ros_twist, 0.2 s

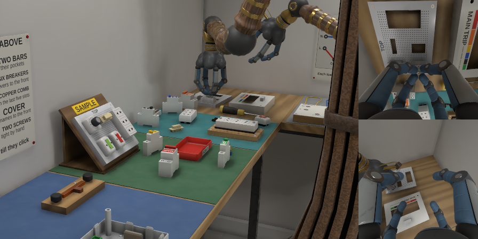R 526 -235 231, 72 1 -69, -48 -71 -51, 109, tips 0 -64 179, 64 0 179, 0 65 179, -64 0 179. L 607 -52 57, 0 0 -100, -49 -87 0, 15, tips 0 20 175, 15 0 173, 0 -15 173, -16 0 173. Camera -685 1543 526, 65 -71 -28, -73 -68 3

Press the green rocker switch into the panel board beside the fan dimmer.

right_twist: {linear: {x: 0.000, y: 0.000, z: 0.000}, angular: {x: 0.00, y: 0.00, z: 0.00}}
right_gripper: {position: 0.109}
right_thumb: {thumb_x: 0.000, thumb_y: 0.000, thumb_z: 0.000}
right_index: {index_x: 0.000, index_y: 0.000, index_z: 0.000}
right_middle: {middle_x: 0.000, middle_y: 0.000, middle_z: 0.000}
right_ring: {ring_x: 0.000, ring_y: 0.000, ring_z: 0.000}
left_twist: {linear: {x: 0.001, y: 0.000, z: -0.021}, angular: {x: 0.00, y: 0.00, z: 0.00}}
left_gripper: {position: 0.021}
left_thumb: {thumb_x: 0.000, thumb_y: 0.054, thumb_z: 0.035}
left_index: {index_x: 0.087, index_y: 0.001, index_z: 0.056}
left_middle: {middle_x: 0.000, middle_y: -0.080, middle_z: 0.055}
left_ring: {ring_x: -0.078, ring_y: 0.001, ring_z: 0.053}
